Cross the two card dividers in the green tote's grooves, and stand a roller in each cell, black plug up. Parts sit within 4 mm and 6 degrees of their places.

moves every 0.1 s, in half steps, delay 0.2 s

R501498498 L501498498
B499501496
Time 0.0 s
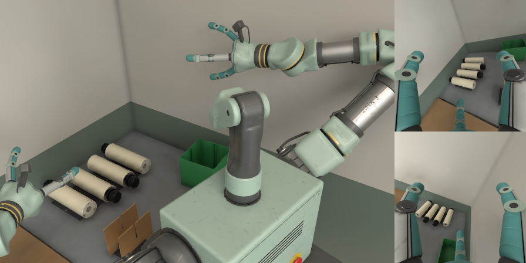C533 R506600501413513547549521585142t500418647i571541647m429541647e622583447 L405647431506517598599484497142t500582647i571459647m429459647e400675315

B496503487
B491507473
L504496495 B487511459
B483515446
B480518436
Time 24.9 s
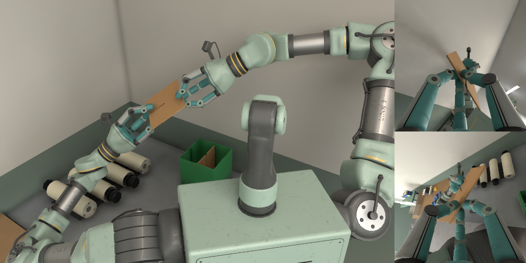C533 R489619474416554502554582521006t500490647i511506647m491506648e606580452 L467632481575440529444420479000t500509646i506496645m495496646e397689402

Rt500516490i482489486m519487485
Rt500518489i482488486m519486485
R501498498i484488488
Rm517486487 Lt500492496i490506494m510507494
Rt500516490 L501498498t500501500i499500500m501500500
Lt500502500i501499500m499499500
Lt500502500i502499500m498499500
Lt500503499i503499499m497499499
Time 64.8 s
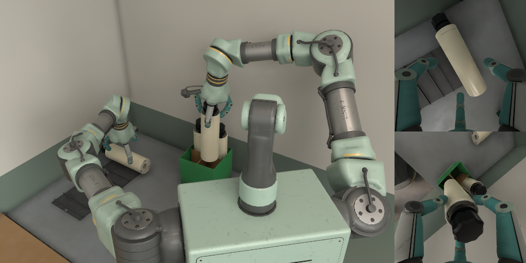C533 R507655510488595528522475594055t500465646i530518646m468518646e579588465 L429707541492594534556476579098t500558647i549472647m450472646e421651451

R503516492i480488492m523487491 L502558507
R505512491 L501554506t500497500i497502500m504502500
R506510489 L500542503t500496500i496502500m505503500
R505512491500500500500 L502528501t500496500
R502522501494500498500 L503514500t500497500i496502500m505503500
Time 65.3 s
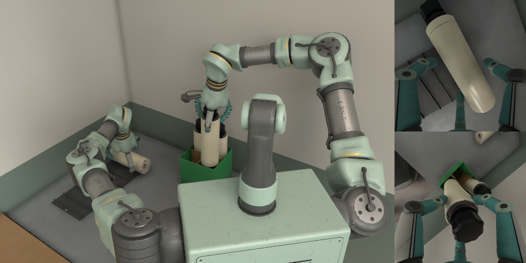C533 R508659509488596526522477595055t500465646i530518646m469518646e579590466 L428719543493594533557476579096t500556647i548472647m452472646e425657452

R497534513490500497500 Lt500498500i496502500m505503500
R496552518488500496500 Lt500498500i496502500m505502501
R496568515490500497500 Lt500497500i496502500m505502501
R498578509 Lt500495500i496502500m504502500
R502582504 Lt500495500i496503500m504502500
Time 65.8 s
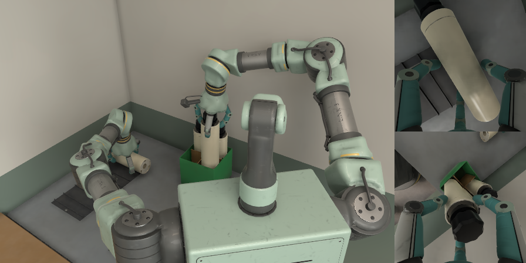C533 R507665510490597522521481596055t500465646i530518646m469518646e577594468 L429722543493594534557476579083t500552647i543475647m459477646e427659453

R503580500 Lt500501500i496503500m504503500
R502572497 Lt500501500i496503500m504503500
R502556497 Lt500495499i495503499m504503499
R502542497 Lt500486498i488507497m511507497
R501524498 Lt500479496i481512494m519511494
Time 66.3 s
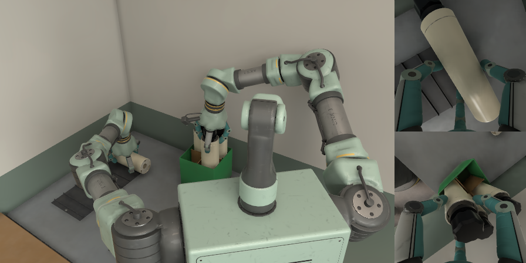C533 R507682511490598520521483596055t500465646i530518646m469518646e576603473 L428722543493594534557476579075t500551647i538478647m464479647e426659453

Lt500479496i481513494m520513493
Lt500477496i483515495m518515494
R502496497 Lt500476496i488515496m513516495
Lt500478496m511516495
Li490516496m511517495
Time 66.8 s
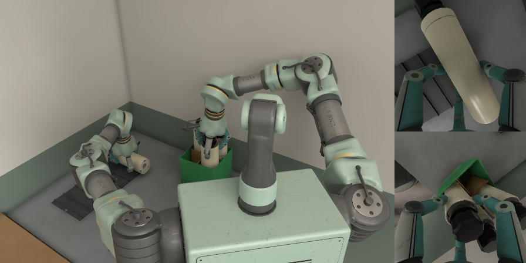C533 R507686512490598520521483596055t500465646i530518646m469518646e575606475 L428722543492594534557476579063t500548646i529479645m473480645e426659453

R502498497t500509498i489494497m511493497 L502484497
Rt500501500i499500500m501500500 L502464497i491517496m510518494
Rt500498500i501501500m499501500 L502436497
Rt500498500i502501500m498501500 L502408497
Rt500497500i503502500m497502500 L509392489506510499500i492517496m508518495
Rt500494500i505503500m495503500 L521390476510526497500
R504490498m496502500 L534404460516546495500i493517496
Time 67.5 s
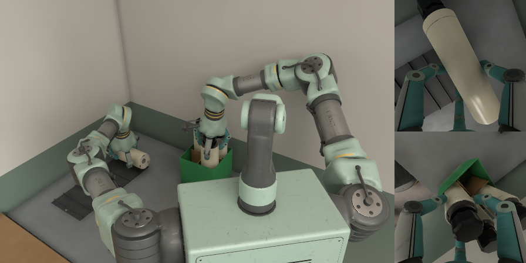C533 R507686511490598520521483596060t500463647i532519646m467519647e575606475 L428715543493594534557476579063t500549647i529480646m472481645e425655453

R502476497 L545426446525564494500
R501452498 L554446438531574496500i495517495m507518495e415526424
R501428498 L559460434537578498500e420538417
R501408498 L562464434543578500500
R502394497 L560464435548576504500i496517496m506517495
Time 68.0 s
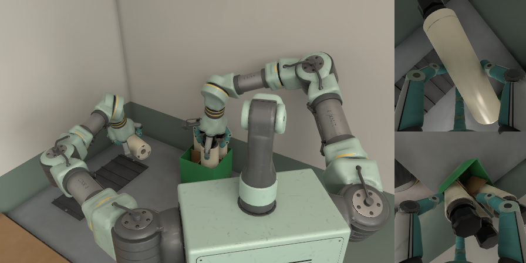C533 R507684511490598520521483596070t500457647i537522646m462522646e576605474 L435698537507589544576467556063t500550647i529481646m472482645e411650443

R488390496495500509500 L560462435553574506500
R463392492484502523500 L562460437557572509500
R437400499475506536500 L562458437558570510500
R425402515466510544500 L562458440561566512500
R425410531463510545500 L562458440563564514500
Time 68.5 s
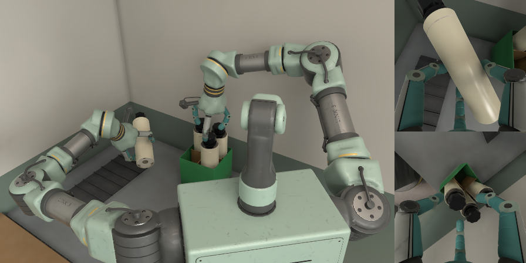C533 R505665511487598518522485596070t500457647i537522646m462522646e576597470 L447691525532573561592461499063t500550647i530482646m472483645e398658426

R438420538466510540500 L562456440566560513500
R454438533477506530500 L560456443563556514500
R473458522485504519500 L556458447561550512500
R487474510 L550464455554540512500
R498488503496502505500 L540468465545532510500
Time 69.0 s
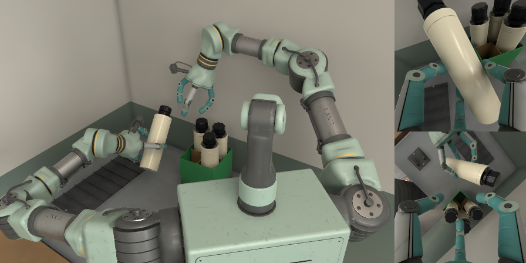C533 R490648516462592498528514595070t500457647i537522646m462522646e568602472 L459683514555549568583481447063t500551647i530482646m472483645e391663413

L530476475532522507500
hold
L509492492
hold
hold
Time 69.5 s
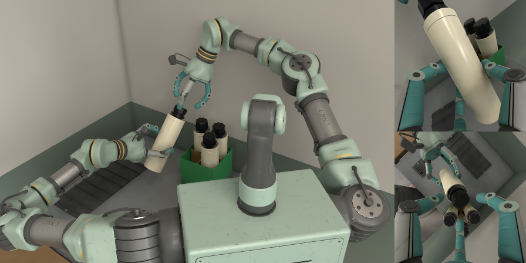C533 R488645517457590495529519594070t500457647i537522646m462522646e565603472 L467677507566533567570505428063t500551647i530482646m472483645e390665409

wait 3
L504496498
hold
hold
R496514495498500503500 L504496498
R489530491496500505500
R479548484495500506500
R476554479
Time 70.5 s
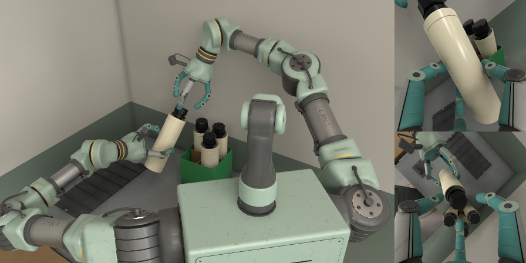C533 R488646517457590495529519594070t500457647i537522646m462522646e565604473 L467677507567533567569506428063t500551647i530482646m472483645e390665409

R472556473
R472552471t500504500i497498500m504498500 L502496497
R474546472t500505500i496498500
R478538476t500505500i496498500m504498500
R488526483t500505500i496498500m504498500
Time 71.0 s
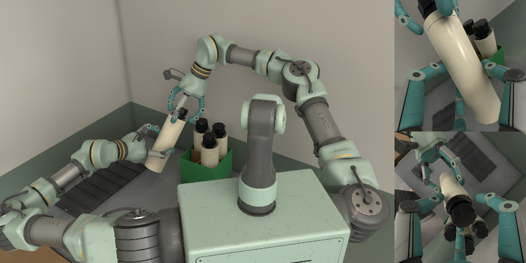C533 R482657514455589493528522593067t500458647i536521646m464521647e566609475 L467677507567533567569506428063t500551647i530482646m472483645e390665409

Rt500505500i496498500m504498500
Rt500501500i497498500m504497500
Rt500503499i497497499m504497499 L504494498501500498500
R502498497t500510497i488492496m512493496
Rt500517495i480488493m520488493
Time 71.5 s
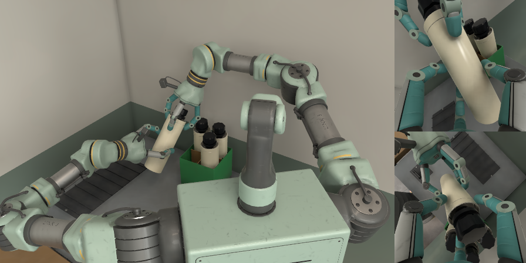C533 R480661511455589493528522593059t500463647i532519646m468519647e565611476 L467678507567533567569506428063t500551647i530482646m472483645e390665409

Rt500519495i478487492m522487492
hold
Rt500518494i479488492 Lt500487499i497506499m504506499
L504496495t500501500i499500500m501500500
Lt500502500i501499500m499499500
Lt500503500i503499500m497500500
L504496495t500503500i505499500m497499500
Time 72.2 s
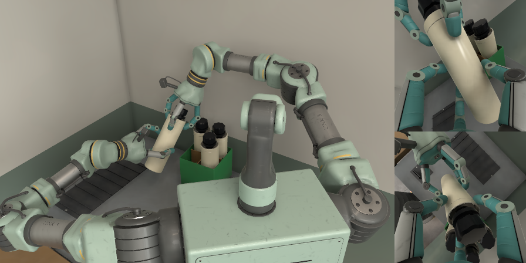C533 R480661511455589493528522593055t500465646i531518646m469518646e565611476 L467678507567532567569506428064t500552647i529481646m471482646e390666409

Lt500507500i513495500m489495500
Lt500510500i518491501m479489500
Lt500506500m477489500
L502496494t500500499m487494500
L499492489t500495500m497499500
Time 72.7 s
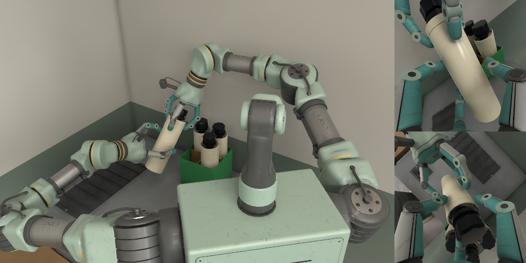C533 R479661511455589493528522593055t500465646i531518646m469518646e565612476 L467677507567532567569505428085t500560647i540477646m461476646e390665408

L487484477m503501500
L471472462
L449462445
L430456430
L418456423
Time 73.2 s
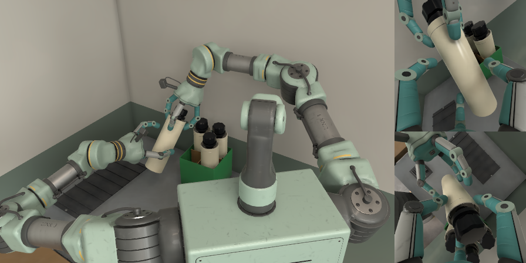C533 R479661512455589493528521594055t500465646i531518646m469518646e565611476 L465676504567532567569505428099t500558647i549471647m450471646e388664406

R504494498503500500500 L411462423
R508492499506498495500 L416468432
R516484502515494487500 L432476447
R522476504526490477500 L456484466
R529466508536486467500
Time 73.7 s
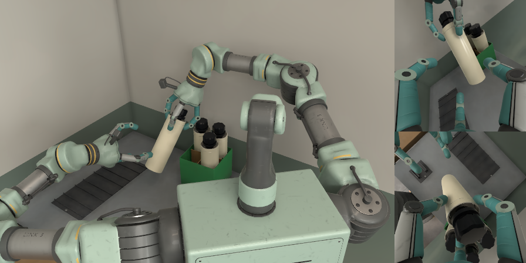C533 R480661512456589494528520594055t500465646i531518646m469518646e565611476 L449669491567532567569505428099t500557647i549471647m450471646e382656387

R531460512543482458500
R531452516547480450500
R525454520546478447500
R523460523542480449500
R521480522533482457500
